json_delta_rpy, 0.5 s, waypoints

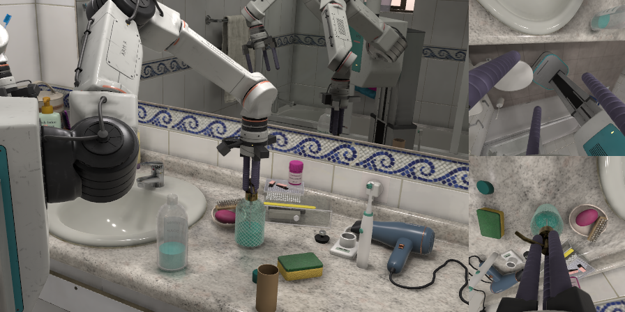R 456 -638 1022, 0 -1 -100, 51 86 0, 15. L 564 -90 1139, -22 -22 -95, -54 -79 30, 116. Camera -753 -169 1551, 89 -31 -33, -32 -95 4

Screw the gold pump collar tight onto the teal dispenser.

{"right": {"position": {"x": -1.6, "y": 1.7, "z": -29.0}, "rotation": {"roll": 0.5, "pitch": 0.1, "yaw": -7.2}, "grip": 0.07}, "left": {"position": {"x": 1.8, "y": -2.5, "z": -1.1}, "rotation": {"roll": 0.1, "pitch": 0.1, "yaw": 0.0}}}
